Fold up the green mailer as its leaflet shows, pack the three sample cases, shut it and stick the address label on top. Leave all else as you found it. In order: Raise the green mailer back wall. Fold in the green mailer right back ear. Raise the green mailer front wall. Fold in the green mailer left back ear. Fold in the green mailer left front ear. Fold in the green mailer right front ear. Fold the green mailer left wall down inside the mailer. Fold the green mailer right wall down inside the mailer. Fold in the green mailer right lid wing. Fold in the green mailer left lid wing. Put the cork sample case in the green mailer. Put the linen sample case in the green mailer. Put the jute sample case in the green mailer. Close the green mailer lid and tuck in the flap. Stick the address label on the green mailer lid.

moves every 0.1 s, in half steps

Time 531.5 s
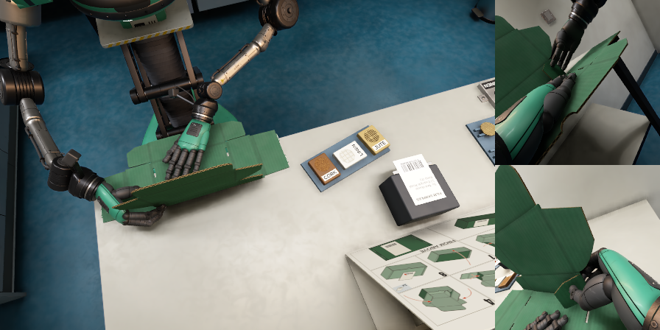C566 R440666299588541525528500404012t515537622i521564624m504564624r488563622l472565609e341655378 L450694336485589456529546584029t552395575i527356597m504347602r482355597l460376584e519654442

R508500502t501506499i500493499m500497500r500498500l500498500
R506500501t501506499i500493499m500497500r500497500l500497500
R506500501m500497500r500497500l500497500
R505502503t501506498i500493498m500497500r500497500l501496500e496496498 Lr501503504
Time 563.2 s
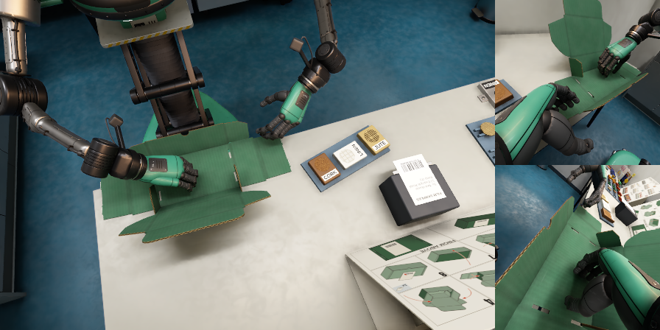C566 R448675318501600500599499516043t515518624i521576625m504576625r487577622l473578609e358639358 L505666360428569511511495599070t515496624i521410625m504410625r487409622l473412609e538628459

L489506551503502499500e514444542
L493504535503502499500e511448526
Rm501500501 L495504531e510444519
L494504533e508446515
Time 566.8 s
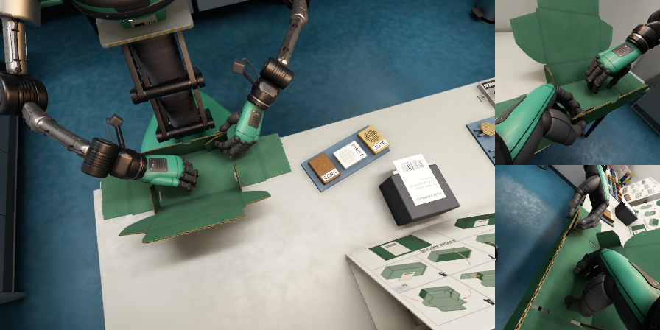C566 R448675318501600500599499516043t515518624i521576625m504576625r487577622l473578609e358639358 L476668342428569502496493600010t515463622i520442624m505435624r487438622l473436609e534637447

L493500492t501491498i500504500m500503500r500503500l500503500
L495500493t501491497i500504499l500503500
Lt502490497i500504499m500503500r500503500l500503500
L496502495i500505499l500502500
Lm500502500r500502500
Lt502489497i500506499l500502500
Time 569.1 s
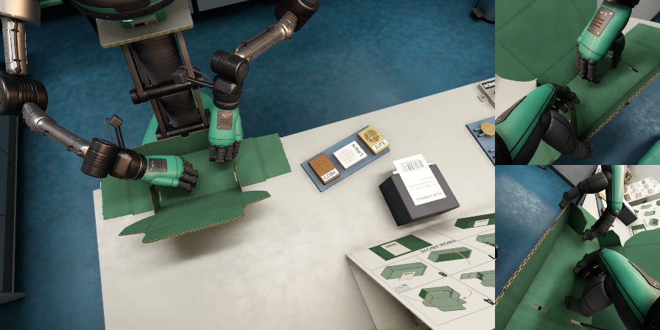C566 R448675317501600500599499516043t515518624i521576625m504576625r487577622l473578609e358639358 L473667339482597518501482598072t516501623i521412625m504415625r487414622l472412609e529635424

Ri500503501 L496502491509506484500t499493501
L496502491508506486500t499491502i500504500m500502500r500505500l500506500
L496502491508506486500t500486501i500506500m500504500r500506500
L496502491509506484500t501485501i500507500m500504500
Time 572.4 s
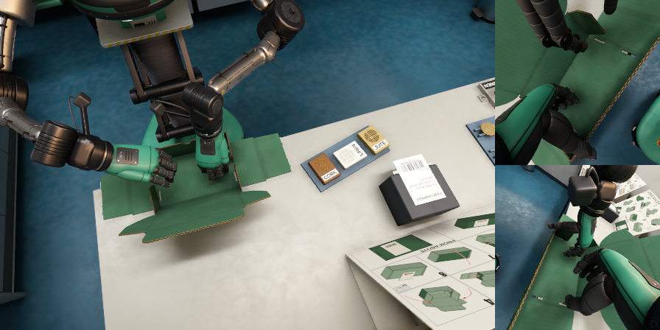C566 R441653315501600507600499506041t515520625i521576626m504576625r487576622l472579609e354631354 L471671334506589544510455589086t515508624i520409626m504405625r487407621l473408608e517631403

R452490488523532499500i500499500 Lt500497501
R451498490523532499500
R450502491523532499500 Li501494499m500498500
R452504492522532498500 Lt500494501i501495499
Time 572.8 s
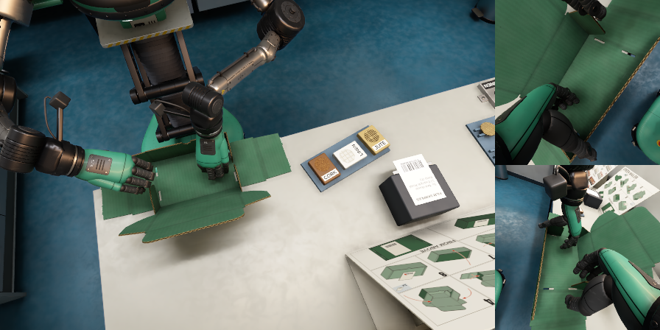C566 R429651314506597524598499479041t515519624i521575626m504575625r487576622l472577609e345632357 L471671334506589544509455589088t515510624i520409626m504405625r487407621l473408608e517631403

R453506495522532496500 Lt500492502i501496499m500499500
R453510500523532494500 Lt500494501
R453516502523530492500 Li501495499m500498500
R454520505523530492500 Lt500496501
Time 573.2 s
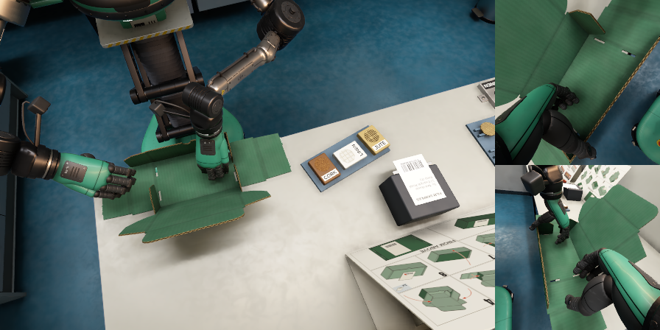C566 R419653315519591536590499457041t515519624i521575626m504575625r487576622l472577609e335635362 L471671334506589545509455589085t515507624i520409626m504405625r487407621l473408608e517631403

R455522508523530492500 Lt500498501i501494500
R457524509523530492500
R457524513522530489500
R456524519522530489500
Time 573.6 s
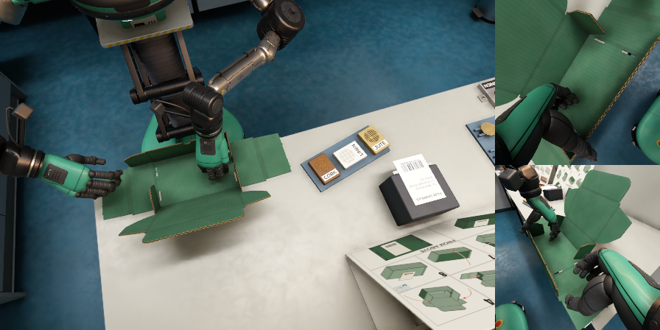C566 R410657318534583544578501438041t515519624i521575626m504575625r487576622l472577609e323637372 L471671334506589544509455589088t514510624i520409626m504405625r487407621l473408608e517631403

R458528536521530491500 Lt501493502i501495500
R462530554521528491500 Lt501492502i501496500
R466532572519524490500 Lt500490502i501497499m500499500
R471532584517522489500e419430575 Lt500489502i501497499
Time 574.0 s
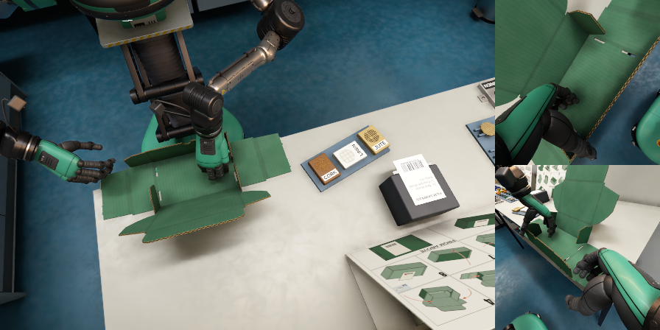C566 R402663331549574546564505424041t515519624i521575626m504575625r487576622l472577609e308633387 L471671334506589545509455589086t515508624i520409626m504404625r487407621l473408608e517631403

R494526579514518491500e440428552 Lm500500501
R520518561510512494500e471458525 Lm500500501
R544510533 Lt500494501i501497500m500500501
R558508511503502499500 Lt500496501i501496500m500499501
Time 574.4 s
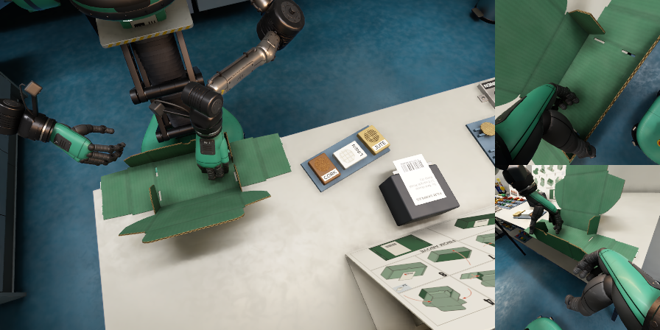C566 R408666342556569546559506419041t515519624i521575626m504575625r487576622l472577609e301624394 L471671334507589544509455589084t515506624i520409626m504404625r487407621l473408608e517631403

R553502485500506500500 Lt500497501
R539502466499510497500 Lt500498501i501495500
R526502452497514496500 Lt500497501
R524502447497516496500t500502500i500498500m500498500r500498500l500499500 Lt500497501i501494499m500498500
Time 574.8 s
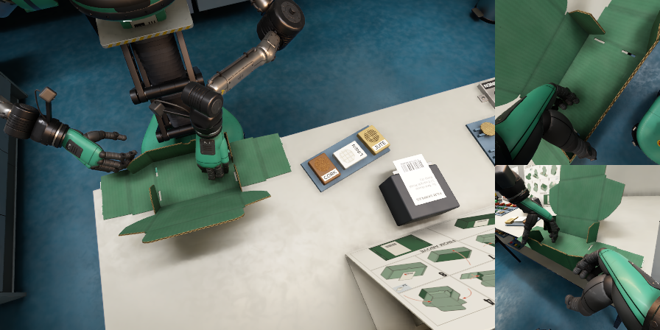C566 R415666335560569541552504415040t515519624i521575626m504574625r487576622l472577609e307633390 L471671334507589544509455589087t515509624i520409626m504405625r487407621l473408608e517631403

R529502450497520496500t500503499i500497499m500499500l500498500
R540502463496526495500t500509499i500494499m500499500r500496500l500497500
R550502479496530495500t501514498i500492499m500498500
R556500494496528495500t501512498m500497499r500494500l500494500
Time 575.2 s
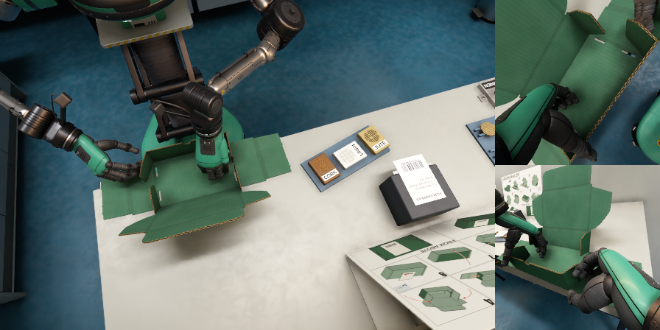C566 R424666328569567527536501407023t516530623i521566624m504571625r487572622l472574609e312640388 L471671334507589544509455589088t515510624i520409626m504405625r487407621l473408608e517631403

R552498505497522496500t501511497i500495499m500495499r500493500l500493500
R543498512500516500500t500509498i500495499m500495499r500493500l500493500
R530498512500510500500i500496499m500495499l500495500
R521500507t501505499i500497500m500497500r500497500 Lt500496501
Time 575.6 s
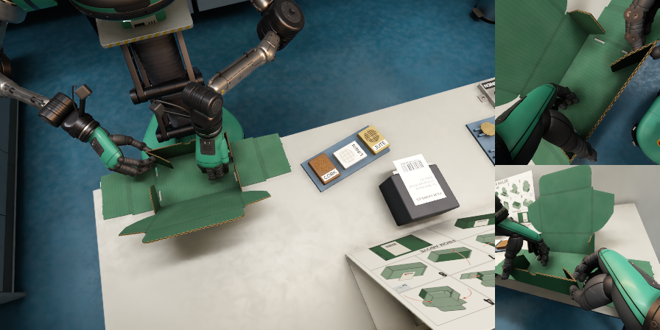C566 R431666330572567519526500403012t515537622i520562623m504566624r487564622l472567610e319648389 L471671334507589544509455589089t515510624i520409626m504404625r487407621l473408608e517631403

R517500502500502500500t502507498i500496500m500497500r500498500l500497500
R515502501t502507498m500497500r500497500
R514502503t502508498i500496499m500497500l500497500 Li501494500
R512502502t502509497i500496499m500497500r500497500
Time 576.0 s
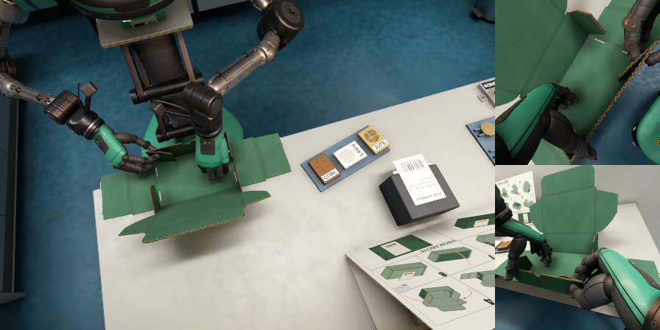C566 R434665331572566518525500403006t515539621i520559623m504562624r487561622l472563610e321650389 L471671334506589544509455589087t515509624i520409626m504405625r487407621l473408608e517631403

R510502498l501498500
R506502497t502508498m500498500r500498500l501498500
Ri500497500
Rt502509498m500499500r500498500l500498500 Lt500497501
Rt503510497i500496499m500498500l500498500
Ri500495499r500498500l500498500 Lt501495501
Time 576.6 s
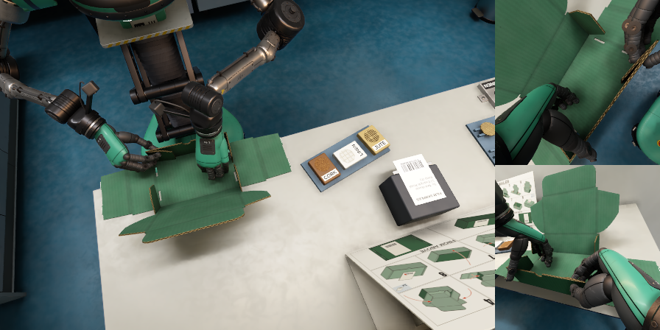C566 R434665331572566518525500403003t515540622i520557624m504559624r487557622l473559610e322651389 L471671334506589544509455589088t514510624i520409626m504404625r487407621l473408608e517631403

Rt502508497i500496499 Lt501491502i501496499m500499500
R500504496t501503499i500499500m500501500r501500500l500501500 Lt501490502i501498499m500500501
R495504493t500499500i500501500m500502500r500502500 Lt500493502i501497500
R491504491t500499500i500502500m500503500r500503500l500503500 Lt500495501i501496500m500499501
R488504489t499501500i500499500m500501500r499500500l500501500 Lt500495501i501495500
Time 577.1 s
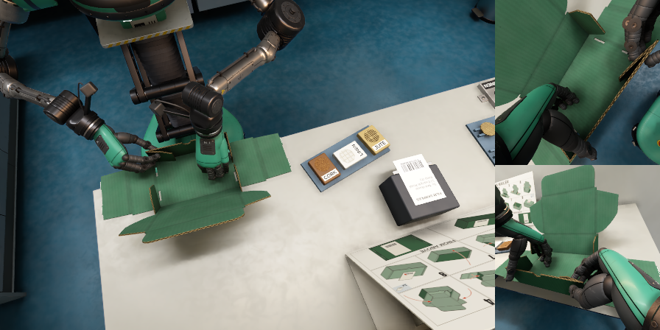C566 R433665330572566518525500403008t516537623i521559625m504560624r488558622l473560610e321650389 L471671334506589544509455589087t515509624i520409626m504404625r487407621l473408608e517631403

R482504491502498501500t499502499i500499499r500501500 Lt500495501
R480504491502494501500t499499499i500502499m500503500r500503500l500503500 Lt500497501
R472504489500490500500t500490500i500510500m500510501r500513500l500509500e470464493 Li501494499m500498500
R465500486499488502500t500493501i500505501m500503501r500506500l500507500e466454491 Lt500497501
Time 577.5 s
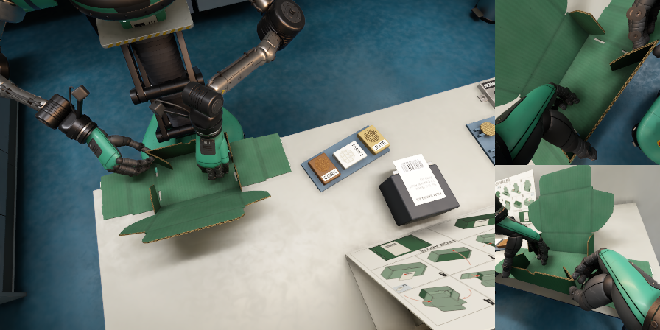C566 R429666329572567521529500404015t515534622i521563624m504564624r487563622l473564610e316645388 L471671334506589544509455589087t515509624i520409626m504405625r487407621l473408608e517631403

R455490474494490508500t500490502i500508501m500506501r500508500l500509500
R451480460485492515500t500495501i500503500m500502500r500503500l500505500 Lt500496501
R461476459480490521500t500495500i500504500m500505500r500505500l500505500
R476474464479486523500t500497500
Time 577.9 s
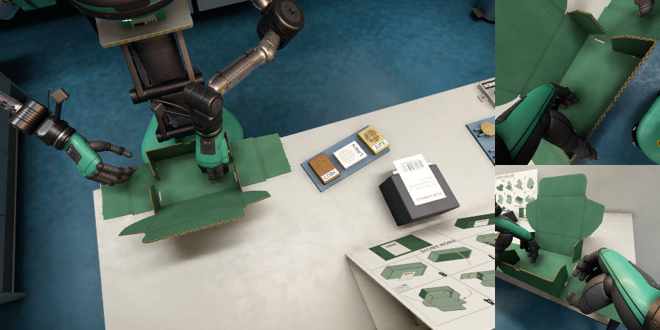C566 R420663324565573520534495406029t515525624i521570625m504569625r487570622l472572610e311636386 L471671334506589544509455589088t515509624i520409626m504404625r487407621l473408608e517631403

R494478477481478522500
R506480485482474520500
R514482491484472521500
R514482491484472521500t500499500
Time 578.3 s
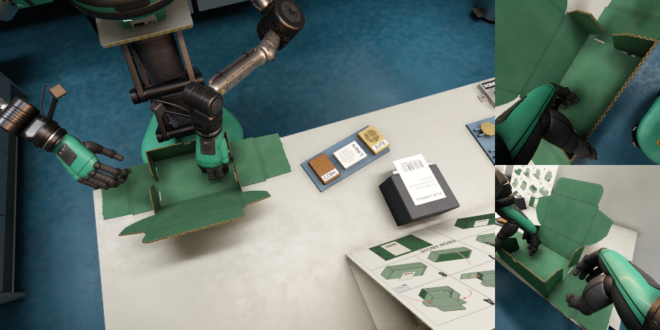C566 R418658320550585518550489414034t515523624i521571625m504571625r487572622l472574610e314634379 L471671334506589544509455589087t515509624i520409626m504405625r487407621l473408608e517631403

R514482491484470521500
R514482491482470520500
R514482491482472520500
R514484491484472521500
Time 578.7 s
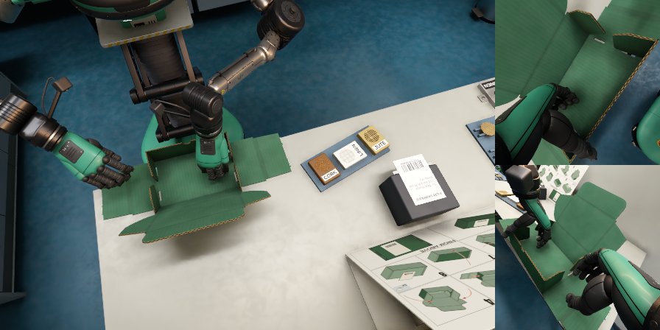C566 R420654319532593516569488429034t515522624i521571625m504571625r487572622l472574610e320633372 L471671334506589544509455589087t515509624i520409626m504405625r487407621l473408608e517631403

R514482491484472521500
R514484491485472519500
R515484492485470519500
R514484491484470521500
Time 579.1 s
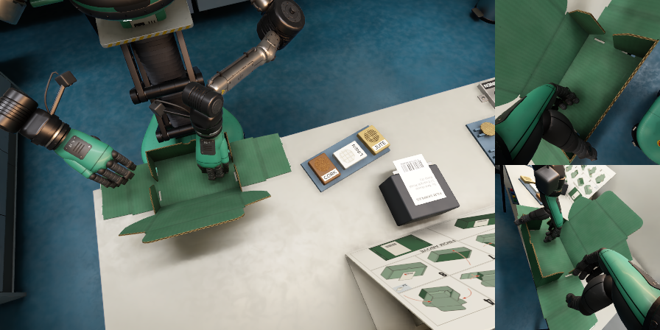C566 R422650317513599509585494448034t515522624i521571625m504571625r487572622l472574610e327631365 L471671334506589544509455589087t515509624i520409626m504405625r487407621l473408608e517631403

R516488491483472518500
R517494489483472516500
R519500485485468510500
R518504483486464506500
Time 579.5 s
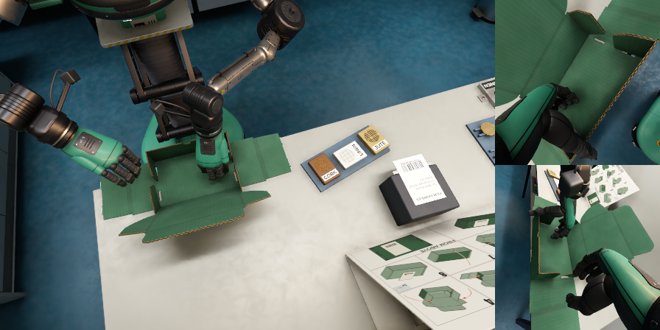C566 R425649315500600498595499469034t515522624i521571625m504571625r487572622l472574610e333629360 L471671334506589544509455589087t515509624i520409626m504405625r487407621l473408608e517631403

R522510480486464501500
R523514478487464500500
R524514477487464500500
R524514477487464500500
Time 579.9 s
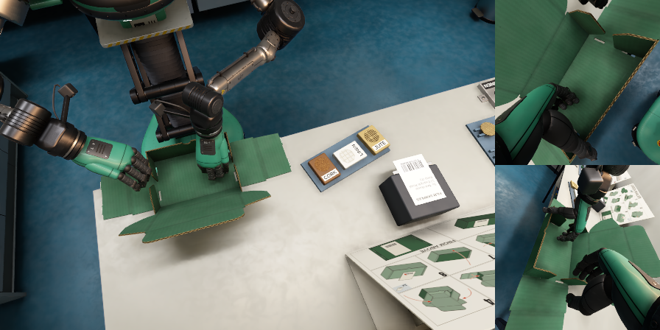C566 R429650311501599489600498492034t515522624i521571625m504571625r487572622l472574610e339630358 L471671334506589544509455589087t515509624i520409626m504405625r487407621l473408608e517631403

R522514476487464500500
R521516477487464500500
R523516478487464500500
R521514477487466500500
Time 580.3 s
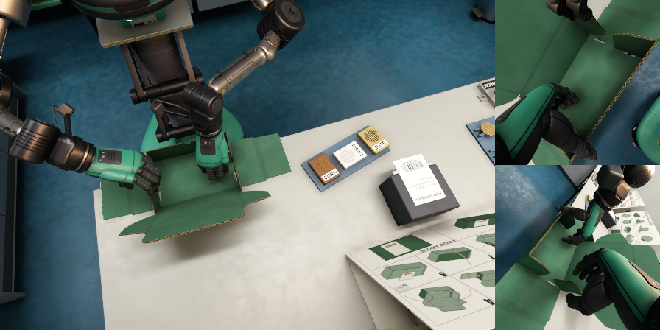C566 R434653306506598479597499522034t515522624i521571625m504571625r487572622l472574610e345630355 L471671334506589544509455589087t515509624i520409626m504405625r487407621l473408608e517631403

R516510483491476500500
hold
hold
hold
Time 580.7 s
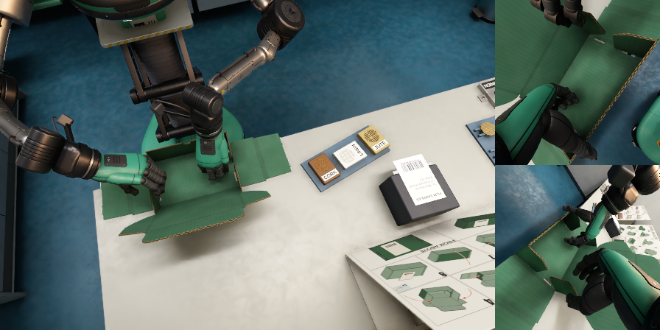C566 R436655304509597476595499532034t515522624i521571625m504571625r487572622l472574610e348630355 L471671334506589544509455589087t515509624i520409626m504405625r487407621l473408608e517631403

hold
hold
R501504494
R502504492
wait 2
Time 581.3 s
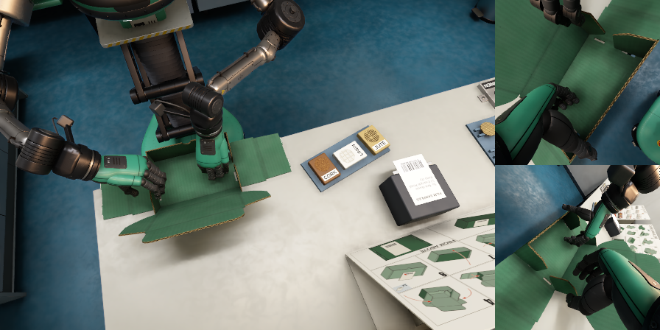C566 R436655304509597476595499532034t515522624i521571625m504571625r487572622l472574610e348630354 L471671334506589544509455589087t515509624i520409626m504405625r487407621l473408608e517631403

R504518497r500498500
R507532499t500504500i500496500m500496500r500495500l500496500
R507540499497500501500
R507538499t500504500i500496500m500496500r500494500l500496500
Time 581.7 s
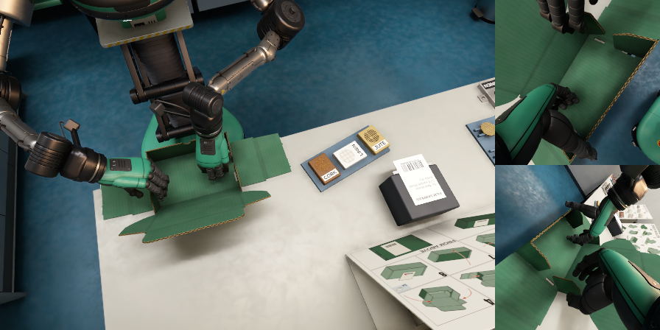C566 R437660304509596475595500532029t515525624i521568625m504568625r487568622l472571610e348632355 L471671334506589544509455589087t515509624i520409626m504405625r487407621l473408608e517631403

R505538498t500504500i500496500m500496500r500495500l500495500
R503540499500502500500i500496500m500496500
R503540499t500503500
R503536499500502500500m500500501
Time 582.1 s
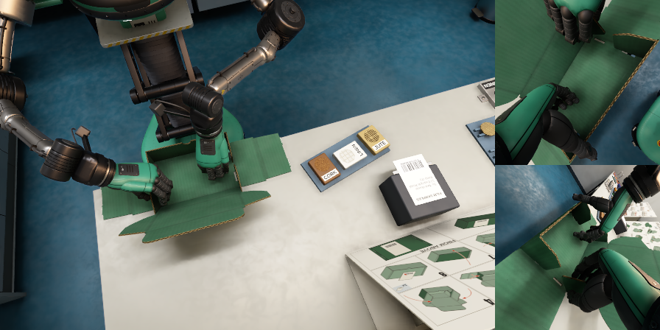C566 R437668304508596474595500531020t515528624i521564625m504564625r487564622l472566610e348635357 L471671334506589544509455589087t515509624i520409626m504405625r487407621l473408608e517631403

R504524497t501509498i500496499m500498500
R502508496t500501500i501500500m501500500
Rt501506498i500496499m500497499
Rt500498501i500500501m500498500r500497500l500497500
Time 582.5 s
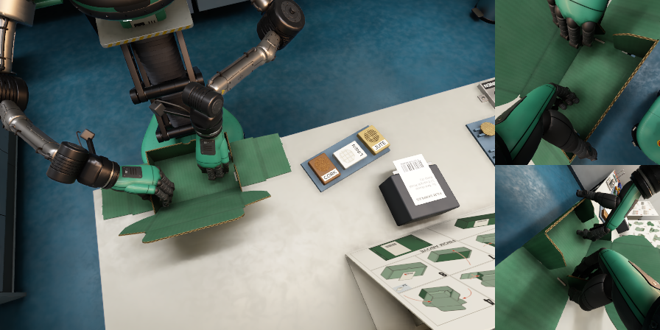C566 R438670304508596474595500531014t515533623i521562625m504563625r487563622l472566610e348636358 L471671334506589544509455589087t515509624i520409626m504405625r487407621l473408608e517631403

Rt500501501i500497500m500496500r500494500l500494500
Ri500497501m500496501l500494500
Rt500503500i500496500m500496500r500494500l500494499
Rt500504500i500495500m500495500r500494500l500494500
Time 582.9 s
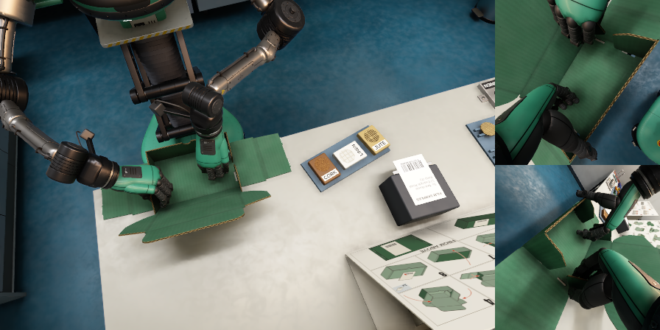C566 R438670304508596474595500531009t515534624i521558626m504558625r487557622l472559609e348636358 L471671334506589544509455589087t515509624i520409626m504405625r487407621l473408608e517631403

Ri500494500m500495500r500494500l500494500
Rt500504500i500495500m500495500
Rt500504500i500496500m500495500
Rt500504499i500497499m500499499r500496500l501496500
